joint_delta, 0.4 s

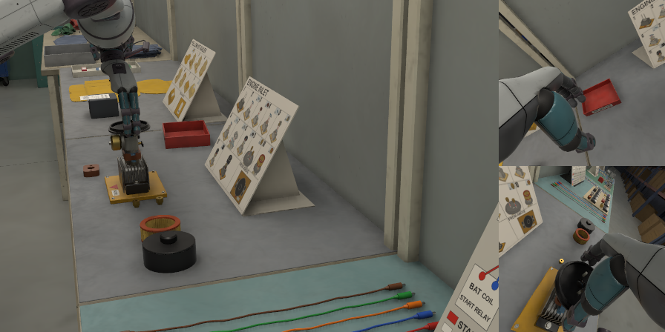R joints 149 23 -115 115 -75 105 -5, 594 -83 190, 1 -1 -100, -4 -100 1, 119, tips 22 -12 152, 34 126 155, 9 128 155. L joints 93 74 -33 127 74 -94 44, 608 360 314, 0 0 -100, -100 0 0, 70, tips 21 -13 153, 34 -103 155, 9 -103 154. Torso joints 384. Base. Camera 382 -1827 628, 28 91 -31, 95 -31 -3

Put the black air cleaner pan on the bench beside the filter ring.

R498499496502496495502499t500502500i500501500m500500500 L499500500500500501500501t500500500i500500500m500500500 B500500500
